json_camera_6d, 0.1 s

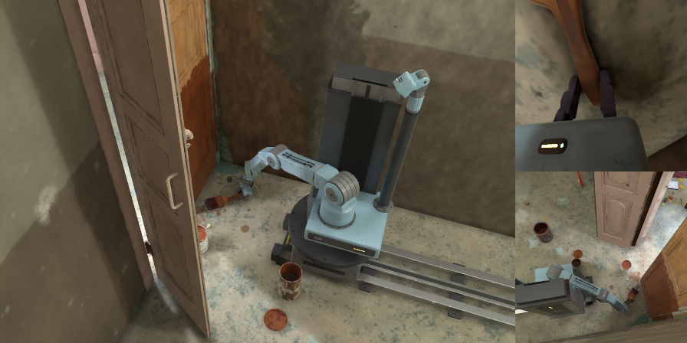R -95 119 2780, -34 71 62, -31 -71 64, 29. Base. Camera 2147, 1 -68 -74
{"arm": {"position": [-0.095, 0.119, 2.780], "rotation": [-0.890, -0.026, -0.456, -0.307, -0.705, 0.639], "gripper": 0.029}, "base": [0.000, 0.000, 0.000]}

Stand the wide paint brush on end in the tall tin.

{"arm": {"position": [-0.095, 0.115, 2.775], "rotation": [-0.890, -0.027, -0.456, -0.306, -0.705, 0.639], "gripper": 0.000}, "base": [0.000, 0.000, 0.000]}
